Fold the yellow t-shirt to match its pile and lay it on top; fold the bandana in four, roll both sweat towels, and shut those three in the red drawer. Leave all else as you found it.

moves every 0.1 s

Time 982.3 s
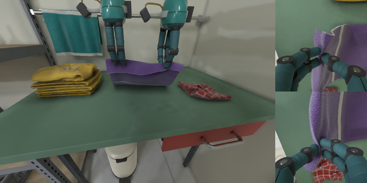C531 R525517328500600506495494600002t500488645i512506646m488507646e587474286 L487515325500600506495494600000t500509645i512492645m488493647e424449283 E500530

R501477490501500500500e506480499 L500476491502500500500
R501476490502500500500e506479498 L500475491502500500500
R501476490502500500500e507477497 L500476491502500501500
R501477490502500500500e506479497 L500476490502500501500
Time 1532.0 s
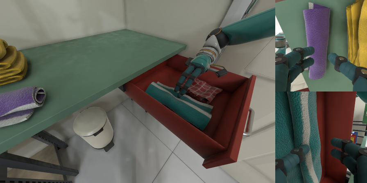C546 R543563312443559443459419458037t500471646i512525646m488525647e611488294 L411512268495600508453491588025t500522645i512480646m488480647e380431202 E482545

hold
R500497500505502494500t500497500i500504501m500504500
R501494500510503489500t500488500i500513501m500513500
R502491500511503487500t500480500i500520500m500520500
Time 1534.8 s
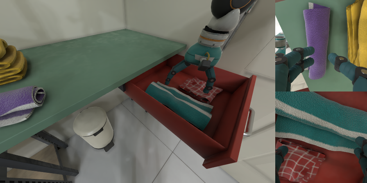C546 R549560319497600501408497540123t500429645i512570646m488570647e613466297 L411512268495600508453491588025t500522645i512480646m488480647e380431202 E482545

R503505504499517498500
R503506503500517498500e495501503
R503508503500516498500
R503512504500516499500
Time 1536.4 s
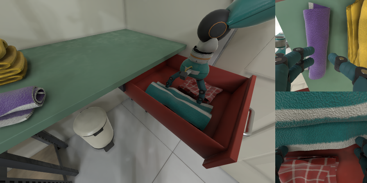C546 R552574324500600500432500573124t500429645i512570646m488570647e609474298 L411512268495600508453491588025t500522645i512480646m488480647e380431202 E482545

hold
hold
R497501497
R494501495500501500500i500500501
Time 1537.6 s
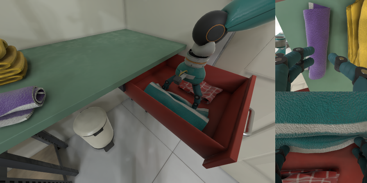C545 R546574317500600500434500575117t500432647i512567647m488566648e606475300 L411512268495600508453491588025t500522645i512480646m488480647e380431202 E482545

R493501493500501500500t500504501
R493502493t500501500i500499500
R493502493m500501499
R493502493t500499499
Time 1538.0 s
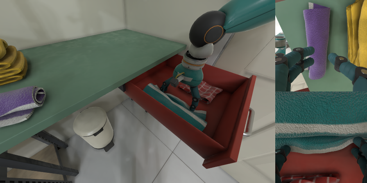C545 R543574315500600500434500576116t500433647i512566647m488566648e605476300 L411512268495600508453491588025t500522645i512480646m488480647e380431202 E482545

R493501493500501500500
R493501493
R493501493
R493501493e495500503
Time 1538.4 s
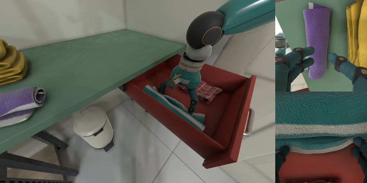C546 R540574312500600500435500576117t500432646i512566647m488566647e603477301 L411512268495600508453491588025t500522645i512480646m488480647e380431202 E482545

R494501493
R494501493500501500500
hold
R498501498i500500499
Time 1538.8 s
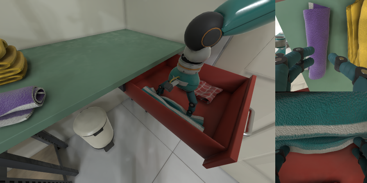C546 R538574310500600501436500577117t500432646i512567647m488566647e602478302 L411512268495600508453491588025t500522645i512480646m488480647e380431202 E482545

hold
hold
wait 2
R503501503
R506501505t500499500i500501501m500501500
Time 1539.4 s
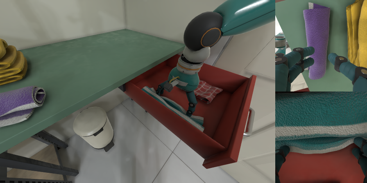C546 R538574310500600500436500577117t500432646i512567646m488566647e602478302 L411512268495600508453491588025t500522645i512480646m488480647e380431202 E482545

R507501507500499500500t500497500i500503501m500503500
R507501507t500496500i500504501m500505500
R507501507t500497500i500503500
R506501506t500498500
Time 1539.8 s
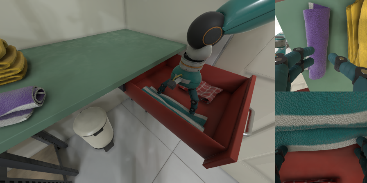C545 R541574313500600500435500576126t500428646i512572647m488571647e604477301 L411512268495600508453491588025t500522645i512480646m488480647e380431202 E482545

R506501506500499500500
R507501507
R507501507
R507501507
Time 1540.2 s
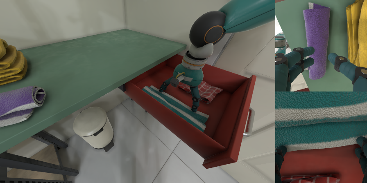C545 R544574315500600500434500575126t500427646i512572646m488572647e605476300 L411512268495600508453491588025t500522645i512480646m488480647e380431202 E482545

R507501507
R507501507
R507501507
R507501507i500499500
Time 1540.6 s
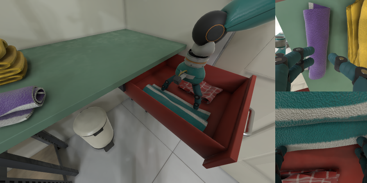C545 R547574318500600500434500575126t500427646i512572646m488572647e607475300 L411512268495600508453491588025t500522645i512480646m488480647e380431202 E482545

R507501506t500501499
R506501506
R504501504
hold
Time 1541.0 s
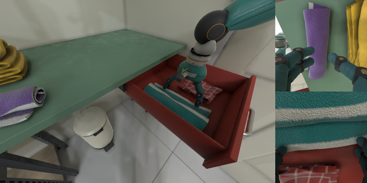C545 R549574321500600500434500575126t500427645i512572646m488572647e608475299 L411512268495600508453491588025t500522645i512480646m488480647e380431202 E482545

Rt500500501
Ri500499501
R500499500
R500493500
R500485500500499500500
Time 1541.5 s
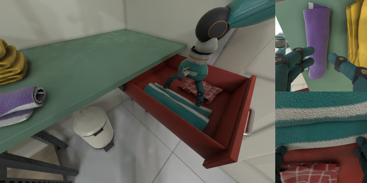C546 R549572320500600500434500575126t500427646i512571647m488572647e608474299 L411512268495600508453491588025t500522645i512480646m488480647e380431202 E482545

R499481499500496500500
R498483498500493500500
R498490498500494500500i500501500
hold
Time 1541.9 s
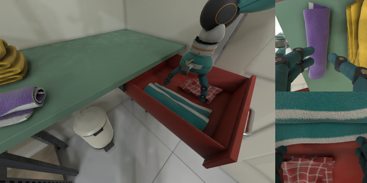C545 R548566320500600500429500570126t500427646i512572647m488572647e609470298 L411512268495600508453491588025t500522645i512480646m488480647e380431202 E482545

hold
hold
R498493497500495500500t500508500i500492500m500492500e499493501
R495486494500489500500t500512500i500489500m500489500
R493485492500486500500t500511499i500490499m500490499
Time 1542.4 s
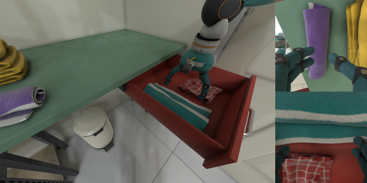C546 R547563319500600501423500564113t500435646i512565647m488564647e609468299 L411512268495600508453491588025t500522645i512480646m488480647e380431202 E482545

R492488491499486500500t500508499i500490499m500490499
R493492493499485500500t500505500i500489500m500489500
R494496495500484500500t500505500i500488500m500489500
R495498494500484500500t500505500i500495500m500495500
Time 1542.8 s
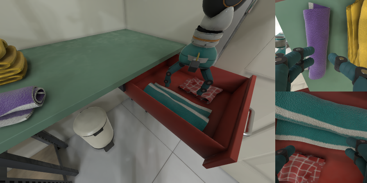C546 R544559316500600500411500545091t500443646i512551647m488551647e608466299 L411512268495600508453491588025t500522645i512480646m488480647e380431202 E482545

R495498494500484500500t500507500i500496500m500496500
R495498494500484500500t500499500i500499500m500499500
R494498494500484500500t500501501i500494500m500494500
R494498494500484500500t500504500i500499500m500499500
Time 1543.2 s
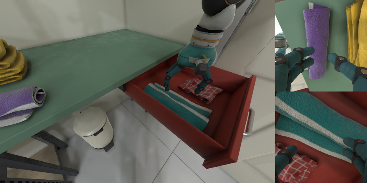C546 R542558313500600500402500522084t500446646i512547647m488547647e607466300 L411512268495600508453491588025t500522645i512480646m488480647e380431202 E482545

R494498494500484500500t500504500i500498500m500498500
R494498494500484500500t500509500i500495500m500495500
R495499495500484500500t500501500i500499500m500499500e494496504
R496499495500484500500t500500499i500502500m500502500e494496503
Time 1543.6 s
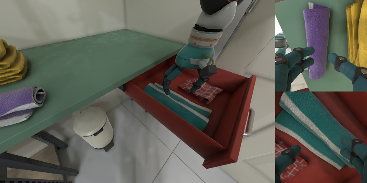C545 R539557310500600500400500497073t500454646i512544647m488544647e605465301 L411512268495600508453491588025t500522645i512480646m488480647e380431202 E482545

R496499495500484499500t500498500
R496499496500484499500
R496502495500484499500
R496502496500484499500
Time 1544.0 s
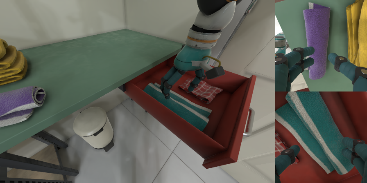C546 R538557308501600501404501473078t500452646i512546647m488546647e603465302 L411512268495600508453491588025t500522645i512480646m488480647e380431202 E482545

R496501496500484499500
R496502496501484499500
R497503497501484499500
R497503497501485499500
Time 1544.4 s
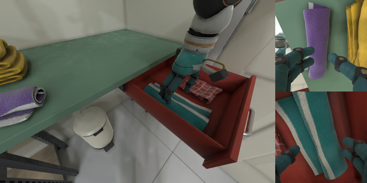C546 R536558307502600502413503450078t500452646i512547647m488547647e601465303 L411512268495600508453491588025t500522645i512480646m488480647e380431202 E482545

R497503497501485498500
R498504497501484498500
R498504498500485499500
R499503499500491500500
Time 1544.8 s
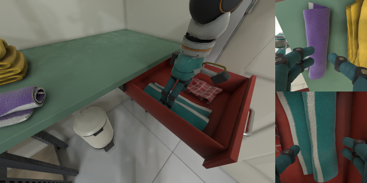C546 R535560305504600504427505431078t500452646i512547647m488547647e599466304 L411512268495600508453491588025t500522645i512480646m488480647e380431202 E482545

R500501500500497500500
hold
R500500500
R499501500
R499508502501500499500
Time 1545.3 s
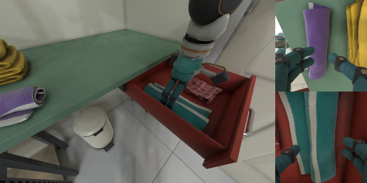C546 R535560305504600504429505429078t500452646i512547647m488547647e598466304 L411512268495600508453491588025t500522645i512480646m488480647e380431202 E482545

R499514503
R499516503502500498500
R499515501503500498500
R500514500503500497500e491507503
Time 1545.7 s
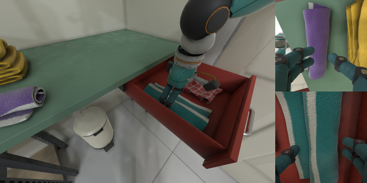C546 R535567306506600507430509430078t500452646i512547647m488547647e595471305 L411512268495600508453491588025t500522645i512480646m488480647e380431202 E482545

R500512500502500498500e491506503
R500510501502500498500
R501509500502500498500
R500504501
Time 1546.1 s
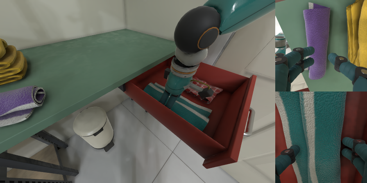C546 R535571307510599510430514430078t500452646i512547647m488547647e592473306 L411512268495600508453491588025t500522645i512480646m488480647e380431202 E482545

R500502500
hold
hold
R499500499t500505500i500496500m500496500
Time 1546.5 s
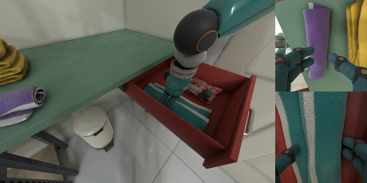C546 R535572307510599510430514430078t500452646i512546647m488546647e592474306 L411512268495600508453491588025t500522645i512480646m488480647e380431202 E482545

R499500499501500499500t500513500i500488500m500488500
R499500499m500488500
R500500500501500499500t500511500i500488500m500488500
R500500500501500499500t500512500i500488500m500488500
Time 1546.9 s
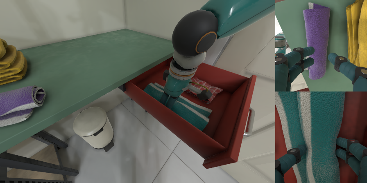C546 R535572306511599512430516430051t500466646i512533647m488533647e591474307 L411512268495600508453491588025t500522645i512480646m488480647e380431202 E482545

R500500500501500499500t500502500i500499500m500499500
Rt500507498i500495499m500495499
R500501500501500499500t500512497i500490498m500490498
Rt500515496i500487497m500487497
